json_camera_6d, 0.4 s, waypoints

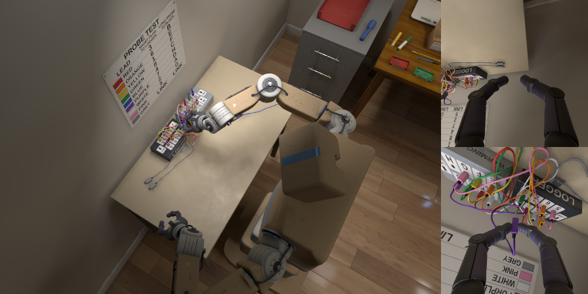R -157 -114 1424, -59 -8 80, -28 96 -10, 5, tips 0 -11 145, 0 11 146. L -212 281 1226, -49 -9 86, -67 68 -31, 20, tips 0 18 146, 0 -18 147. Base. Camera 1389, -2 -43 -90
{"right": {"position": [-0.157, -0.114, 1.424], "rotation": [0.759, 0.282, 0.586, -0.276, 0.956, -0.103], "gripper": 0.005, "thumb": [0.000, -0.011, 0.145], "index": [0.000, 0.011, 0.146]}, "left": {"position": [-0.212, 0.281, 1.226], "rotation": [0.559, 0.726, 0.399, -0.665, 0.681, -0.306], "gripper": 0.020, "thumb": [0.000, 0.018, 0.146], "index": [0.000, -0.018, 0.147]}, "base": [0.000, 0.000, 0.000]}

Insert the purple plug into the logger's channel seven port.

{"right": {"position": [-0.200, -0.097, 1.437], "rotation": [0.669, 0.557, 0.492, -0.501, 0.827, -0.255], "gripper": 0.000, "thumb": [0.000, 0.011, 0.133], "index": [0.000, -0.024, 0.124]}, "left": {"position": [-0.212, 0.281, 1.226], "rotation": [0.559, 0.727, 0.399, -0.666, 0.680, -0.306], "gripper": 0.020, "thumb": [0.000, 0.018, 0.146], "index": [0.000, -0.018, 0.147]}, "base": [0.000, 0.000, 0.000]}
